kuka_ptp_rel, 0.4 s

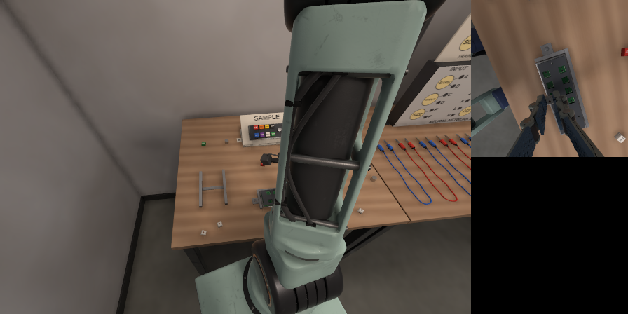R joints 3 12 -33 146 16 25 -124, 253 -158 70, 0 -1 -100, 96 -28 0, 15. Torso joints 313. Base. Camera -8 109 665, 61 -22 -77, -34 -94 0

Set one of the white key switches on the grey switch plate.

PTP_REL {A1 1.25, A2 3.55, A3 4.56, A4 0.25, A5 4.46, A6 -3.40, A7 -2.46}
GRIP(7.4)
